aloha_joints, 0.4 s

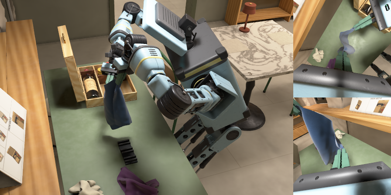R joints 143 32 -113 116 63 -13 46, 506 48 255, 34 83 -45, 92 -39 -1, 2. L joints 152 42 -86 111 107 -94 13, 459 161 367, 33 -8 -94, -81 -54 -24, 2. Torso joints 388. Base. Camera 546 1307 1192, -14 -77 -62, -99 16 3
[2.660, 0.736, -1.509, 1.941, 1.865, -1.644, 0.229, 0.02, 2.490, 0.565, -1.975, 2.028, 1.093, -0.231, 0.810, 0.02, 0.388, 0.000, 0.000, 0.000]

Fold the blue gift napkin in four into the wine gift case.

[2.625, 0.759, -1.497, 1.972, 1.864, -1.619, 0.163, 0.03, 2.899, 0.340, -2.441, 1.999, 1.217, 0.178, 0.918, 0.00, 0.390, 0.000, 0.000, 0.000]
